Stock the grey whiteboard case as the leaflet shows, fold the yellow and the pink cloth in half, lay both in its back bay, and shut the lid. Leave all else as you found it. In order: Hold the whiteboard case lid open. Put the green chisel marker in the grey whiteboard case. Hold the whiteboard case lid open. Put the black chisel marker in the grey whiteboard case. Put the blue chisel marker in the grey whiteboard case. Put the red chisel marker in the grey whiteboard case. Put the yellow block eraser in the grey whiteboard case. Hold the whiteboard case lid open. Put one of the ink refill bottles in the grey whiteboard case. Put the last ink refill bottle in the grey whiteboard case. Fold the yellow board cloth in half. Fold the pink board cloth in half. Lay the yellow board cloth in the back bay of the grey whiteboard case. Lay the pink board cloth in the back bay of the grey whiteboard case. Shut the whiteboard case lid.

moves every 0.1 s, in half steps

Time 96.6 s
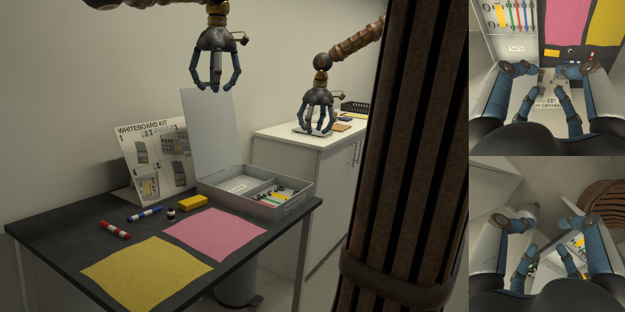C517 R595582621500600500439500420070t500455679i544500679m500544679r456500679e669449583 L487532533500600500514500401055t500537679i537500678m500463678r463500678e429473446

hold
hold
hold
hold
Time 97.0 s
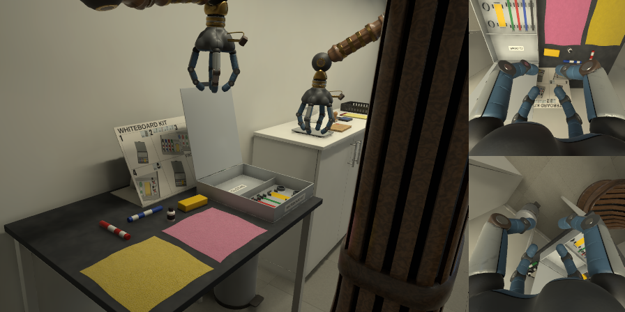C517 R594582622500600500440500420070t500455679i544500679m500544679r456500679e669449583 L485533533500600500514500401055t500537679i537500678m500463678r463500678e429473446

hold
R502498497 L502500497
R499506497e495514504 L500508496e502510504
R499522497e495528504 L499522497e502524504
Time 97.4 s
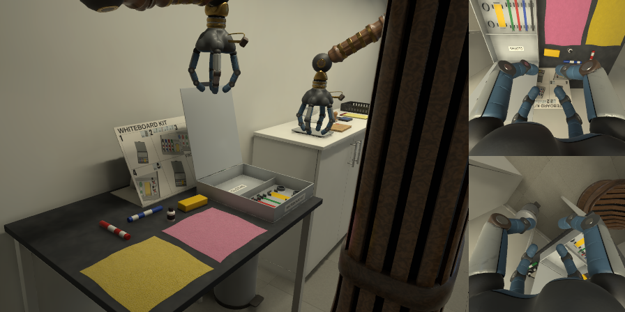C517 R594584622500600500439500420070t500455679i544500679m500544679r456500679e669450583 L486534533500600500514500401055t500537679i537500678m500463678r463500678e429474446

R499536497e495540504 L499536497e502536504
R499546497e493548503 L499546497e502544504
R500548496e493552503 L500550496e503546502
R502540497e496544502 L500540496e502540504
